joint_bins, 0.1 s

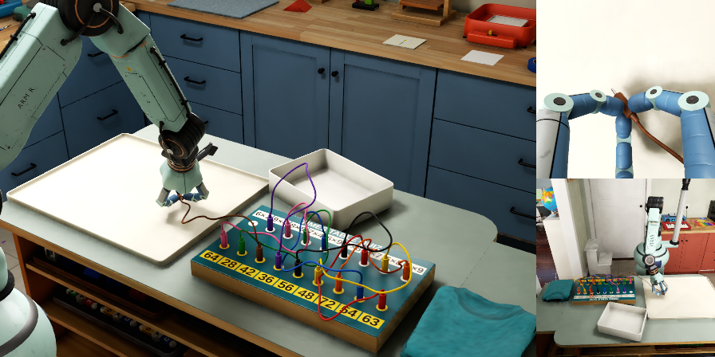R joints 13 32 115 74 30 49, 487 -4 830, 32 38 -87, -55 -67 -50, 9, tips 0 -11 129, 13 4 131, -13 5 130. Torso joints 248. Base. Camera -552 -984 1669, 71 50 -49, 57 -82 -2

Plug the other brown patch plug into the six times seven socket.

128 128 128 128 128 128 0 128 127 128 129 128 128 127 128 128 128 128 128 128
